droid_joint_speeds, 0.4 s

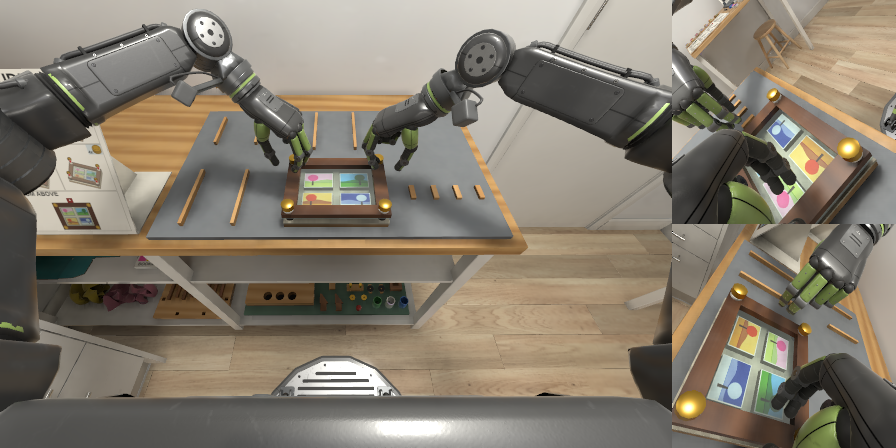R joints 95 43 -89 93 110 -61 -28, 502 -106 105, -1 -1 -100, 27 96 -1, 30, tips 15 24 125, 24 69 125, 6 70 125, -10 40 66, -22 39 60. L joints 96 33 -91 74 128 -78 -68, 504 101 106, 0 0 -100, 28 96 0, 30, tips 15 -24 124, 24 -70 125, 6 -69 125, -10 -41 66, -22 -38 59. Torso joints 317. Base. Head 0 54. Camera 95 0 456, 59 0 -81, 0 -100 0

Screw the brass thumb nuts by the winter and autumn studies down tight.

[0.05, 0.10, -0.04, 0.25, -0.14, 0.10, 0.32, 0.70, 0.000, 0.003, 0.000, 0.000, 0.000, 0.000, 0.000, -0.002, 0.000, 0.000, 0.000, 0.000, 0.000, 0.000, 0.000, 0.02, 0.08, -0.01, 0.15, -0.04, 0.13, 0.19, 0.69, 0.000, 0.000, 0.000, 0.000, 0.003, 0.000, 0.000, 0.000, 0.000, 0.000, 0.000, 0.000, 0.000, 0.000, 0.000, 0.000, 0.000, 0.000, 0.000, 0.00, 0.00]
